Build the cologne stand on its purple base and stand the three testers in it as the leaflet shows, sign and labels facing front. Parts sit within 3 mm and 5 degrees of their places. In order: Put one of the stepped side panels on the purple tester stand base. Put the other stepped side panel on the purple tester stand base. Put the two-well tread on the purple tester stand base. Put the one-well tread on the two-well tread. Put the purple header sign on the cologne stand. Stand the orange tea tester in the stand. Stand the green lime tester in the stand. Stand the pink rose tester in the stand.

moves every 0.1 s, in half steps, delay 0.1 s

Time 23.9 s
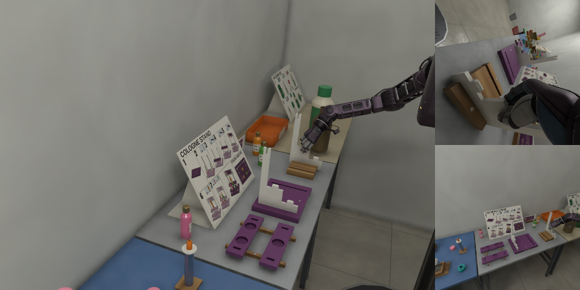C525 R606679640454586521459500409007t513529605i520549605m505548606r492534555l482533550e692614635

Rt500499500i500495500m500500499
Ri500495500
Rt500503499i500498500m500498499
Rt500509498i499499499m500495499l501500499
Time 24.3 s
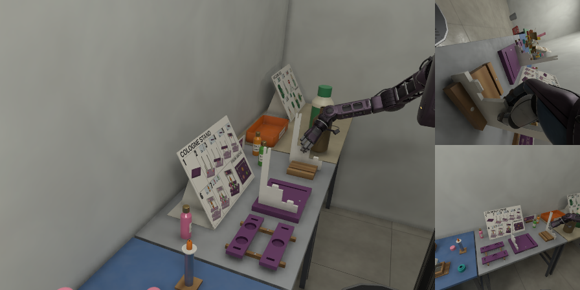C525 R606679640454586521459500409006t513527605i520546606m505547605r492534555l482533550e692615635

Rt501514496i499498498m500493498r500500497l501500498
R499490498t501512497i499497498
R501476497l501500498
R501458497t501510497i499496499m499494497r500500498l500500498
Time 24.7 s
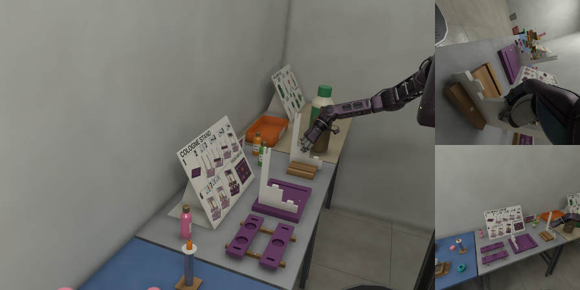C525 R606678640454586521459500409004t513530605i520547605m506546606r492534553l482533548e692614635

R501444497r500500498
R491444480e507472521
R476460454r500500498l500500498
R464480426499500498500
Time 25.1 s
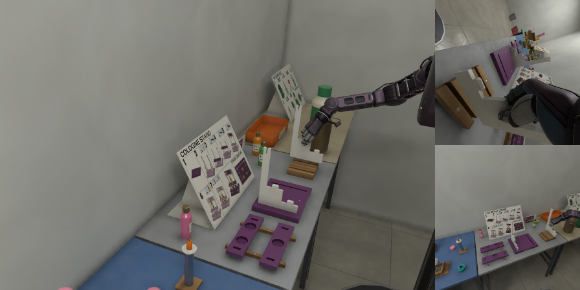C525 R605669638454586521459501409004t513530605i520547606m506546606r492534551l482533546e694610639

R455492408
R450498400497500499500r500501498l500501498
R448498396497500499500
R450498397499500498500
